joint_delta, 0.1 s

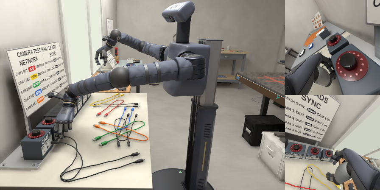R joints 100 72 -78 119 -113 96 -102, 497 -358 299, 4 6 -100, 82 -57 0, 33, tips 15 22 125, 24 71 125, 6 71 125, -10 40 66, -21 39 60. L joints 85 6 -112 48 -115 91 -50, 680 179 49, 9 7 -99, -15 -98 -8, 6, tips 15 -39 122, 24 -60 124, 5 -60 124, -10 -43 56, -22 -42 51. Torso joints 675. Base. Camera 441 1110 544, -15 -94 -31, -99 15 1

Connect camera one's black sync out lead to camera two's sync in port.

R499500500499500499499500t500500500i500499500m500500500r500500501l500500500 L497491500481500495492494t504473486i497515494m500515492r500500500l500500500
